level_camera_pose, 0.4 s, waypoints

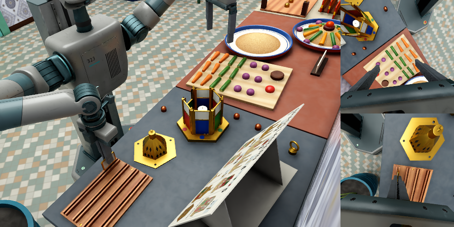R -268 740 612, 0 100 0, 82 0 -57, 3. L 155 552 1076, 0 100 1, -48 -1 88, 128. Base. Camera 794, -5 67 74, 100 8 0
R433685403500600500582500443003 L539638519500600501452499588128 B500500500

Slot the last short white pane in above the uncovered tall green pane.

R446667413500600501582501443000 L539638519500600500452500588128
